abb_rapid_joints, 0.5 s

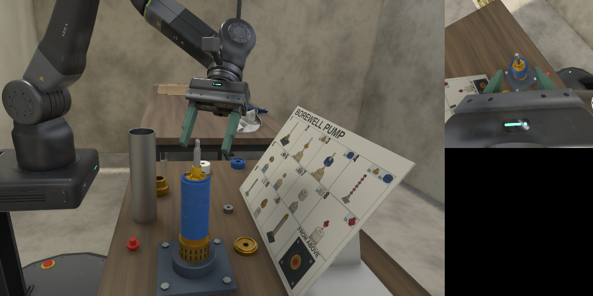R joints 21 38 84 -43 70 -63, 468 -360 968, -31 -57 -76, -88 47 0, 68. Torso joints 387. Base. Camera 406 -839 1129, 18 92 -33, 98 -17 6
MoveAbsJ [20.8,38.1,84.3,-43.1,70.2,-62.9], vmax, fine, tool0;
g_MoveTo 68.3;
Set_torso [387.3];
Set_base [0.0,0.0,0.0];

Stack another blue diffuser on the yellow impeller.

MoveAbsJ [8.1,36.3,92.2,-45.7,64.2,-60.2], vmax, fine, tool0;
